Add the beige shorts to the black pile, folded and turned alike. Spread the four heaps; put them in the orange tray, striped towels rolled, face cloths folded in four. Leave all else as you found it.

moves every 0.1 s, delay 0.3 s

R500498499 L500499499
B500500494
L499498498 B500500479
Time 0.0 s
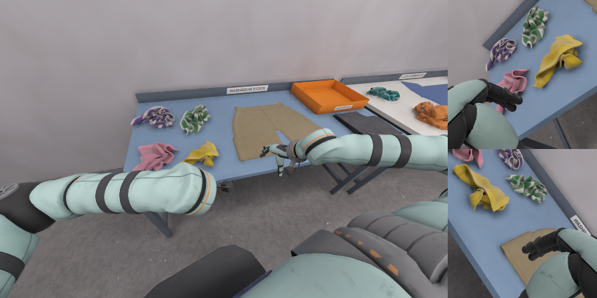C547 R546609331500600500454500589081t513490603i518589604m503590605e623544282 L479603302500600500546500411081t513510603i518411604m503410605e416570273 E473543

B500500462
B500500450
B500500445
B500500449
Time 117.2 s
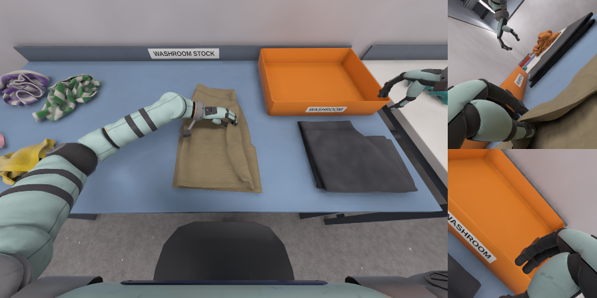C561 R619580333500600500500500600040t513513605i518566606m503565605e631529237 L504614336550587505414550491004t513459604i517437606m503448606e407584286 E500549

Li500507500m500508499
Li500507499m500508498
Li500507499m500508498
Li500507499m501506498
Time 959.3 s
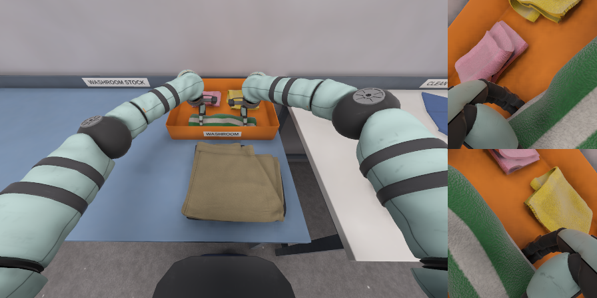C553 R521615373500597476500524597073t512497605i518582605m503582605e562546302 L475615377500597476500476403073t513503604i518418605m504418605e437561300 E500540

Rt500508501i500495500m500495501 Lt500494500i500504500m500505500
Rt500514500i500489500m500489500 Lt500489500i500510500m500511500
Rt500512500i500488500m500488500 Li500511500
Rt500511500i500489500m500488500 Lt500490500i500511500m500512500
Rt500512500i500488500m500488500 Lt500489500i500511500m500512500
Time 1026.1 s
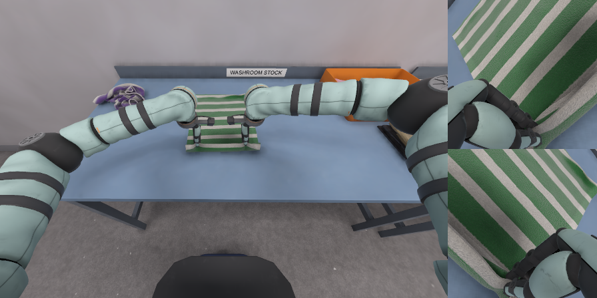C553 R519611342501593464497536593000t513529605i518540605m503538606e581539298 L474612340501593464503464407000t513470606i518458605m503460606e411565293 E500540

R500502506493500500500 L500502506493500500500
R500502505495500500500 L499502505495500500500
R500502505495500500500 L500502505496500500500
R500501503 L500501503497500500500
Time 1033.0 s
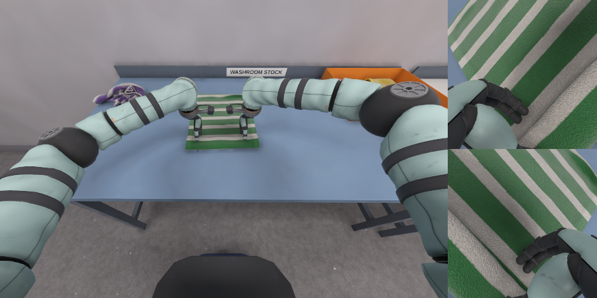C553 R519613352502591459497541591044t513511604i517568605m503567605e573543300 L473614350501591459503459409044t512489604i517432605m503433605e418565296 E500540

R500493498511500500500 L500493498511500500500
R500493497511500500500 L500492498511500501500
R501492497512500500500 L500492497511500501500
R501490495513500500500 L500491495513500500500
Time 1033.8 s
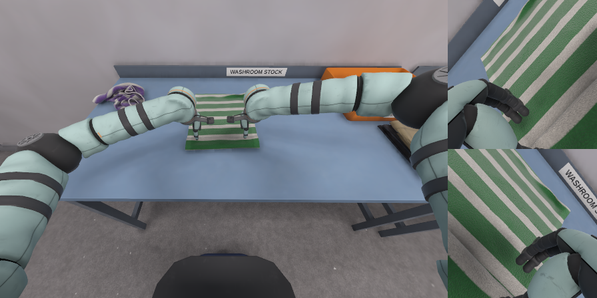C553 R519608352501600492497508600043t513512604i518567605m503567605e580535297 L473609350500600492503492400043t513488604i517433606m504433605e409565292 E500540

R500497490510500500500 L500496491510500501500
R500498494506500500500 L500498494506500500500
L500498497
hold
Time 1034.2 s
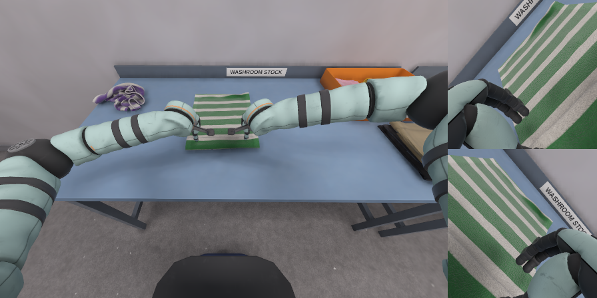C553 R519606349500599511497489599043t513512604i518567605m503567605e584535296 L473607347500599510503510401043t513488604i517433606m504433605e405567290 E500540

R500498499
hold
hold
R500501494507500500500t500502500i500499500m500499500 L500501494507499501500t500499500i500501500m500501500
R500502489514500500500t500507499i500496500m500498499 L500503490514499501500
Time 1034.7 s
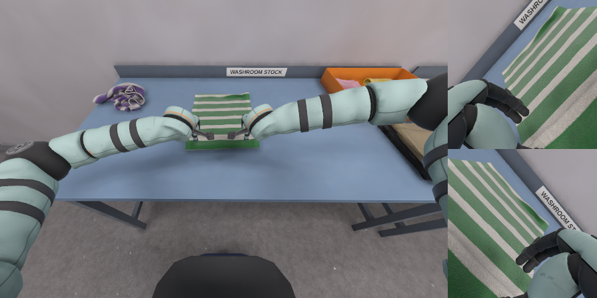C553 R519606348500599514497486599043t513512604i518567605m503567605e585535296 L473606346500599514503514401043t513488604i517433606m504433605e404568289 E500540

R500502487516499501500t500502500i500499500m500499500 L499503489516500500500
R500503488515499501500t500499500 L499503489516500500500e496512492
R500505491513500500500 L500504491513499501500
R499506493511500500500e496514503 L501505493510500501500
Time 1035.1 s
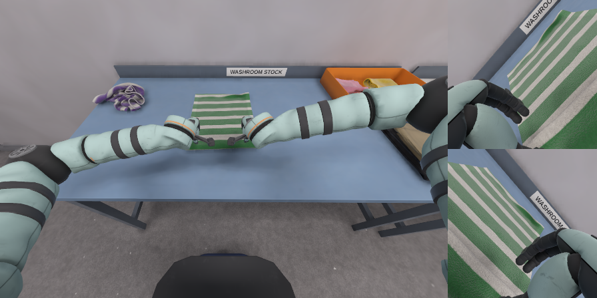C553 R519607346500597524497476597040t513514604i517566605m503566605e586537296 L473607345499597524503524403042t513488604i517433606m504433605e403571288 E500540

R500507493509500501500 L501507493509500500500
R500506494508500501500 L500506494509500500500
R500506496506500500500 L500506496
R500507498 L500507498
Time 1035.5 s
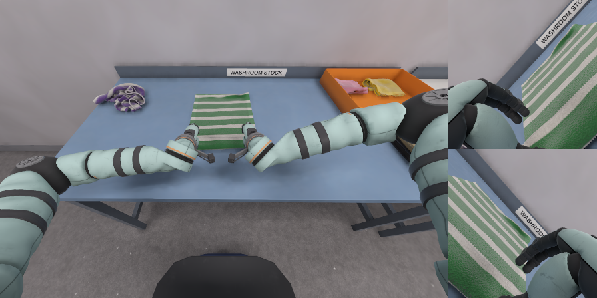C553 R519609343499590543497457590040t513513604i518566605m503566605e586544297 L473609342498590543503543410041t513488604i517434606m504434605e401576285 E500540

R500507500 L500508500
R500507500 L500507501
R500504500 L500504500
hold
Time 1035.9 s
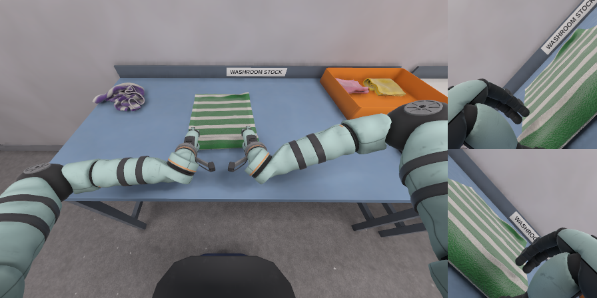C553 R519612342498586550497450586041t513513604i518566605m503566605e586549297 L473613341498587550503550413041t513487604i517434606m504434605e401580283 E500540

hold
R500499499t500503500i500498500m500497500 Lt500497500i500503500m500503500
R500499500t500508500i500492500m500492500 L500499500t500492500i500509500m500508500
R500499501t500512500i500488500m500488500 L500499501t500488500i500513500m500512500
Rt500511500i500489500m500489500 L500499501t500491500i500506500m500509500
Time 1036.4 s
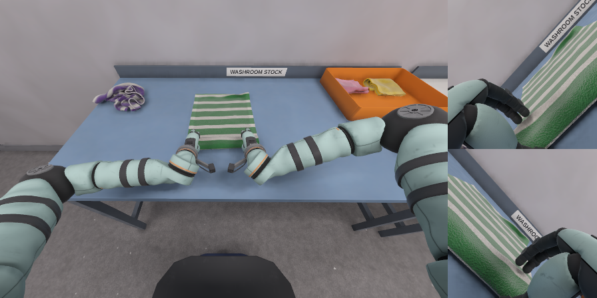C553 R519615342498586550497450586041t513513604i518566605m503566605e585551297 L473615341498587550503550413041t513487604i517434606m504434605e402581282 E500540

R500499500t501510498i500495499m500497499 Lt501489498i500508498m500504499
R500500500t502524491i500485495m500492497 L501499500t502475491i500517494m500508497
R501500500t504534482i499478490m501488494 L501500500t504465482i499525489m500512495
R501499500t503527486i499481492m500489496 L500500500t503472485i499519491
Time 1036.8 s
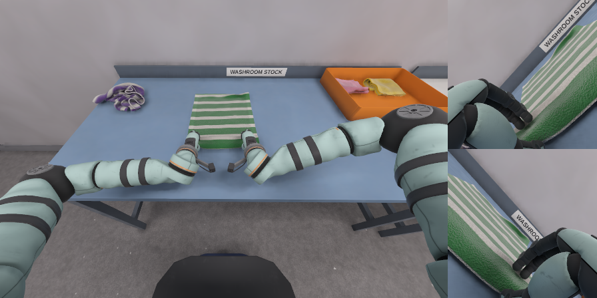C553 R519615343498586550497450586021t513523604i518556605m503556605e585551297 L473615342498587550503550413021t513478605i517444606m504444605e402581282 E500540

R500499500t502520490i498485494 L500499500t502479489i499516493
R500500500t502515493i497488495m500495498 L500499500t501484493i497513495m500505499
R500500500t502511496i499490497m501495499 L500499501t501489496i495509498m500504500
R500500501t502506498i500492498m501497500 Lt501493498i494505499m500503500
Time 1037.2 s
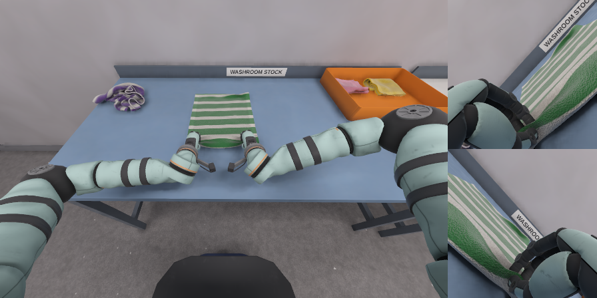C553 R519615343498586550497450586000t514536600i520548603m504549603e585551297 L473616342498587550503550413002t514466601i519452603m504450603e402581283 E500540

Rt501503500i500495499 L500499500t502496499i498505499m500502500
Rt500501500i500496499m500498500 Lt502498500i499504499
Rt500500501i500498500m500499500 Lt502499500i500503499m500501500
Rt500498501 Lt502500501i500502500
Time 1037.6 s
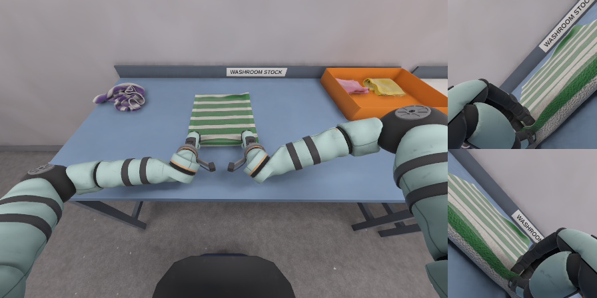C553 R519616344498586550497450586001t513536601i517549604m504549604e585552297 L473616343498587550503550413001t511466602i518453604m503451604e402581283 E500540

Rt500498501i500499500 Lt502501501i500501500
Rt500498501m500499500 Lt502501501m501500500
Rt500498501
Lt502501500
Rt500499500 Li499500500
hold
Ri500501500 Lm499500500
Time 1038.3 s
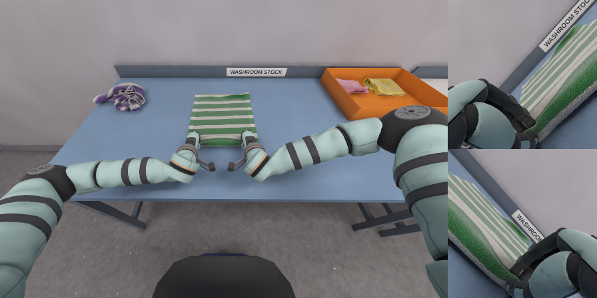C553 R519616344498586550497450586005t513531604i518549605m504548605e585552297 L473616343498587550503550413005t512469604i518453605m504450605e402581283 E500540

Rt500499500 L501499500i501500500e502497502
Li501500500e502497502
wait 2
Lt500501500
R500498496499500500500 L500498496
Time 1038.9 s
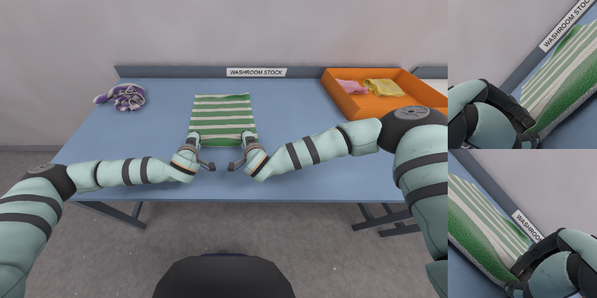C553 R519616344498586550497450586007t513530604i518550605m504548605e585552297 L473616343498587550503550413006t513470604i518453605m503450605e402581283 E500540

R500497491497500500500e500494500 L500497491498500500500
R501497487496500500500e501494500 L501497487496500500500
R501497485e502498500 L501498485
R501498485499500500500 L501498485498500500500
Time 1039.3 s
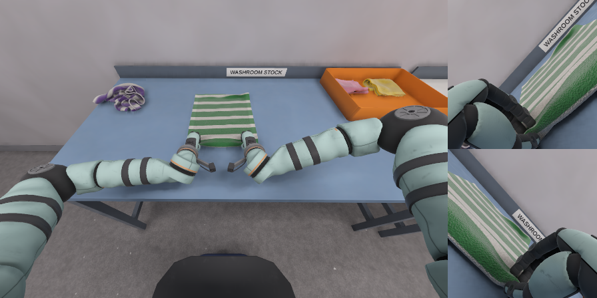C553 R519616343498587549497451587007t513530604i518550605m504548605e585552297 L473616342498587549503549413007t513471604i518452605m503450605e402581283 E500540

R500498486498500500500 L501498485
R500499486 L501499485499500500500
R500499485499500500500 L501499485498500500500e500502498
R500498488499500500500 L500499489e500500499
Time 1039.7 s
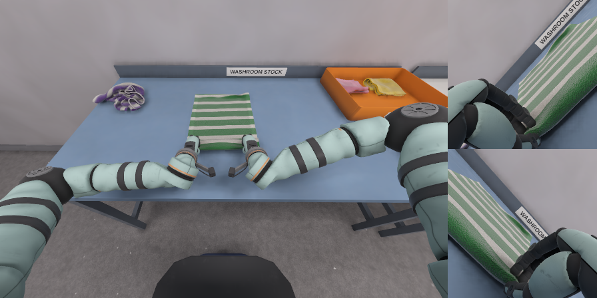C553 R519615337498589546497454589007t513530604i518550605m504548605e586550297 L473616336498589546503546411007t513471604i518452605m503450605e401582282 E500540

L500498495
R500499498
hold
hold
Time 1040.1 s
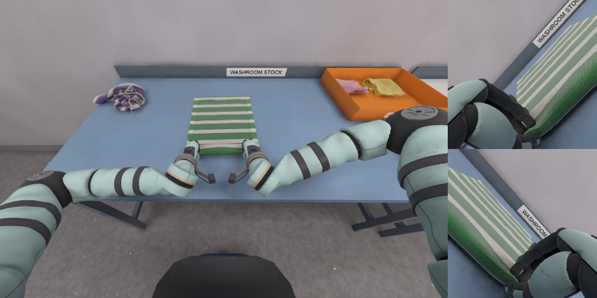C553 R519616332498590544497456590007t513530604i518550605m504548605e587551296 L474616331498590544503544410007t513471604i518452605m503450605e401584280 E500540

R500496502494500500500 L500496502494500500500
R500494505488500499500 L500494504489500500500
R500493506486500499500 L500493505487500499500
R500494506487500500500e498479500 L500493506486500499500
R500494506488500500500m500501500e497482500 L500494506488500500500
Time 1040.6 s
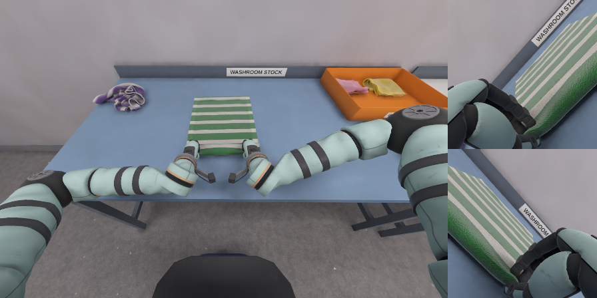C553 R519615332498591541497459591007t513530604i518550605m504548605e587550296 L474616331498591540503540409007t513471604i518452605m503450605e401583281 E500540

R500494505489500499500 L500494506489500500500
R500494505489500500500 L500494506489500499500
R500494506489500500500 L500494506490500499500e503487507
R500495506490500500500 L500495506490500500500
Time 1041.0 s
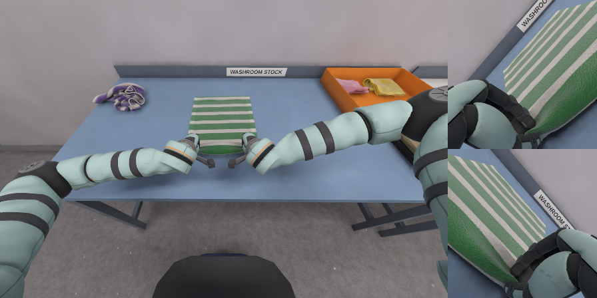C553 R519614335499598522496478598007t513530604i518550605m504548605e587541296 L474614333499598522503522402007t513471604i518452605m503450605e402578284 E500540

R500495506490500499500 L499496506489500500500
R500496508488500499500 L499496508488500500500
R500497510486500500500 L500496510487500500500
R500497511485500500500 L500497510486500499500
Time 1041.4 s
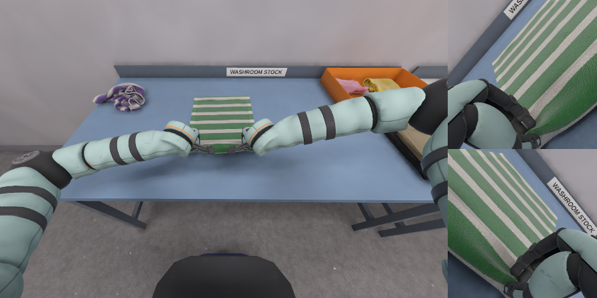C553 R519612337500600506496494600008t513530604i518550605m504549605e586537296 L474612336500600505504505400007t513471604i518452605m503450605e403573287 E500540

R500497511486500499500 L500497510486500499500
R500498510487500499500 L500498510487500499500
R500499510488500500500 L500499510487500499500
R499500510488500500500 L499500510488500500500
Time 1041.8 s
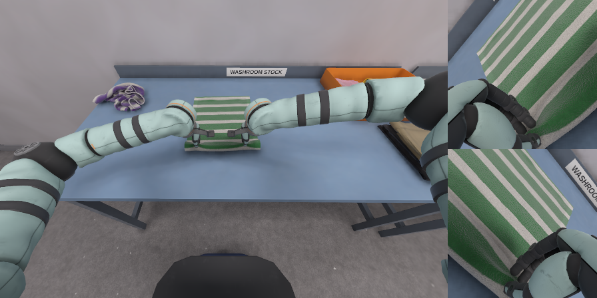C553 R519611341501599484496516599008t513530604i518550605m504549605e583535296 L473612340500599485504485401007t513471604i518453605m503450605e406569290 E500540

R500501510488500499500 L499500511489500500500
R500501510490500499500 L500501510490500500500
R500502509492500500500 L500502508492500500500
R500502508493500500500 L500502508493500500500
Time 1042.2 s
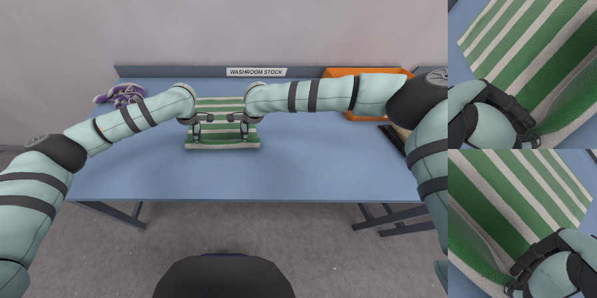C553 R519611345501594465496535594008t513530604i518550605m504549605e578537298 L473612344501594465503465406007t513471604i518453605m503450605e412566294 E500540

R500502507493500500500 L500502508493500500500
R500502507494500500500 L499502507494500500500
R500501506496500500500 L500501505496500500500
R500500502 L500499502
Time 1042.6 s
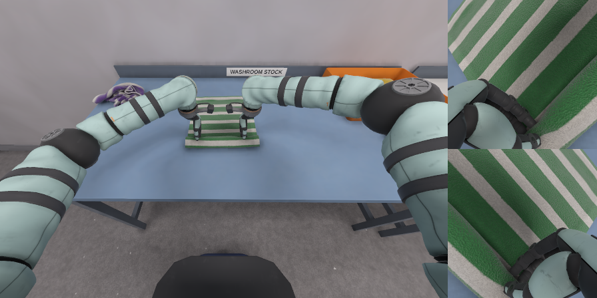C553 R519613349502587452496548587008t513530604i518550605m504549605e572542300 L473613348502587452503452413007t513471604i518453605m503450605e419565296 E500540

Rt499496501i500503501m500504501
hold
hold
Ri500501500m500501500 L500499499
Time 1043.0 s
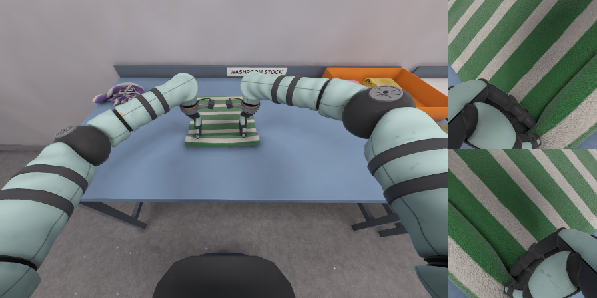C553 R519614352502584445496555584008t513530604i518550605m504549605e567545301 L473614351502584445503445416007t513471604i518452605m503450605e424565297 E500540

hold
R500499501 L500499500
R500499503 L500500503
R500500502 L500500503
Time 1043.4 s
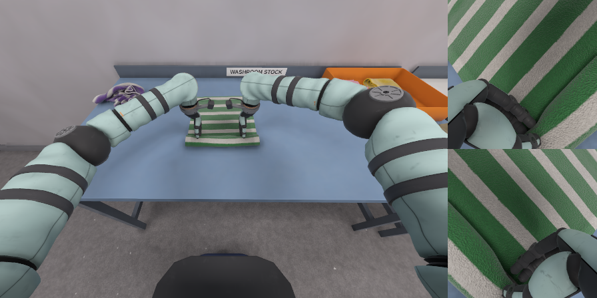C553 R519614352502584446496554584014t513526605i518553606m504553606e567545301 L473614351502584446503446416007t513471604i518452605m503450605e424565298 E500540

L500499501
R500499499 L500498499
hold
hold
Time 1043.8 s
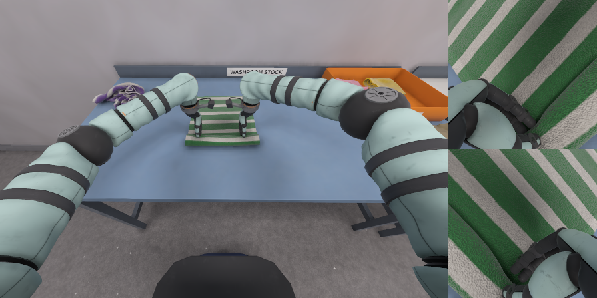C553 R519614353502584446496554584014t512526605i518553606m504553605e566546301 L473614352502584446503446416007t513471604i518453605m503450605e425565298 E500540

hold
R500497499502500500500t500498500i500502500m500502500
R500497499504500500500t500493500i500507500m500508500
R501497499505500500500t500487500i500513500m500513500
R501496499507500500500t500486500i500514500m500514500
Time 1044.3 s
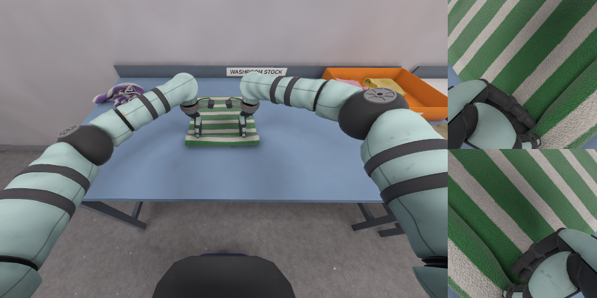C553 R519614354502584446496554584014t512526605i518553606m504553605e565546301 L473614352502584446503446416007t513471604i518453605m503450605e425565298 E500540

R500495499509500500500
R500495499510500500500
R500494499512500501500e509489497
R501492498513500501500e510488497
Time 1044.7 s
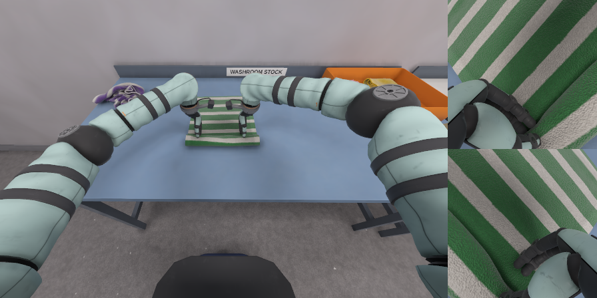C553 R519614354502588453496547588036t512516605i518564606m504564605e568544301 L473614352502584446503446416007t513471604i518453605m503450605e425565298 E500540

R501491497514500500500
R500491496515500500500
R500491494513500501500
R500492493511500501500
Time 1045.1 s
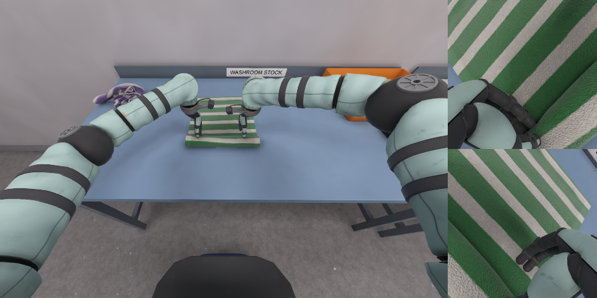C553 R518612355501594467496533594046t512511605i518568606m504569605e574539299 L473615352502584446503446416007t513471604i518453605m503450605e425565298 E500540

R500493494510500501500
R500493493510500500500
R501494491512500500500
R501496489514500500500
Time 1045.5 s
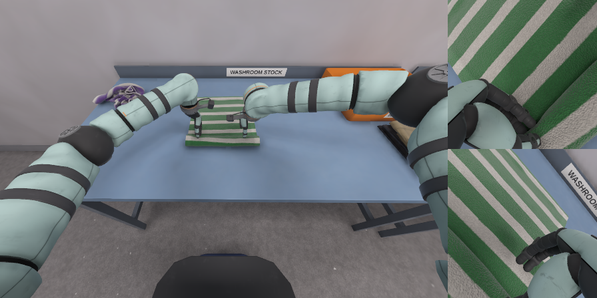C553 R519609354500599490496510599046t512510605i518568606m504569605e579534298 L473615352502584446503446416007t513471604i518453605m503450605e425565298 E500540

R501496488514500500500
R501496488514500501500
R500499488514500501500e503507500
R500501489514500500500
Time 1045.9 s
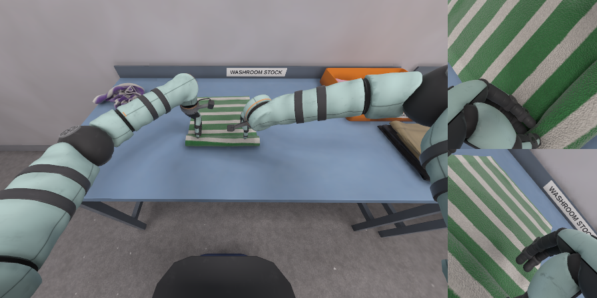C553 R519607351500600508496492600046t512510605i518569606m504569605e582533296 L473615352502584446503446416007t513471604i518453605m503450605e425565298 E500540

R500502488513500500500
R500502489513500500500
R500504491511500500500
R500506493510500501500
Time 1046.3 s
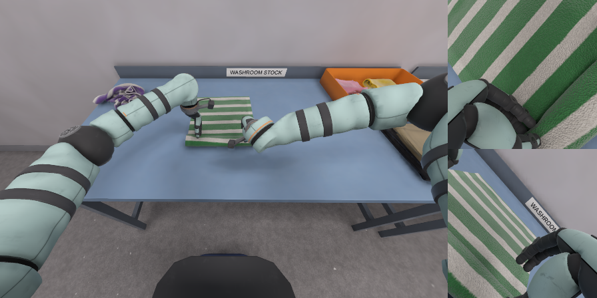C553 R519607347499595530496470595046t512510605i518569606m504569605e585536296 L473615353502584446503446416007t513471604i518453605m503450605e425565298 E500540

R500506495509500501500
R500506495508500500500e496513502
R500503496506500500500
hold
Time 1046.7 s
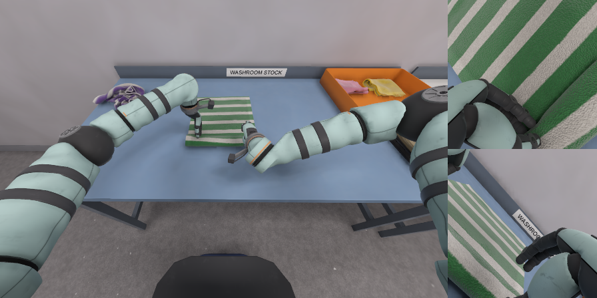C553 R519608344498589546496454589046t512510605i518569606m504569605e585543297 L473615353502584446503446416007t513471604i518453605m503450605e426565298 E500540

hold
hold
R500503499
R500507499
